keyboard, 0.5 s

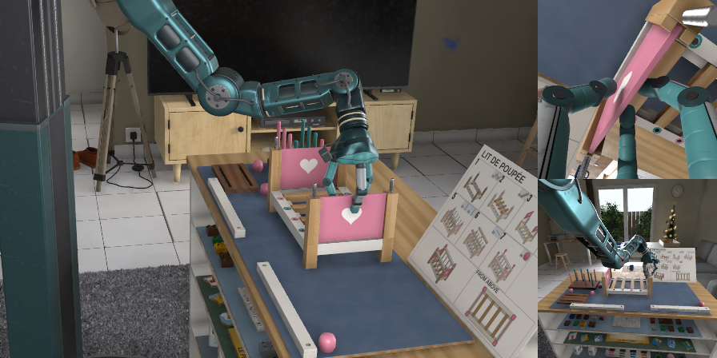R 198 647 1537, 1 100 -7, -25 7 97, 26, tips 0 -22 153, 18 10 152, -18 11 152. Base. Camera 795, 1 36 93, 100 -4 0

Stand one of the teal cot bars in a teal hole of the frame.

> a5 r61 w38 q2
